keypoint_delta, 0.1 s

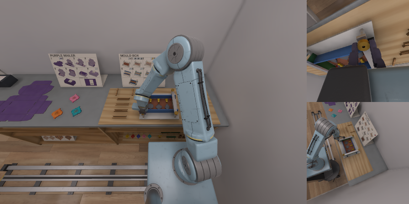R -65 648 374, 0 100 0, -99 0 16, 25. Base. Head 0 54. Camera 742, 0 81 59, 100 0 0

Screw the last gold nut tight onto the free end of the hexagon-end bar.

R498500495484500486516500514 B500500500
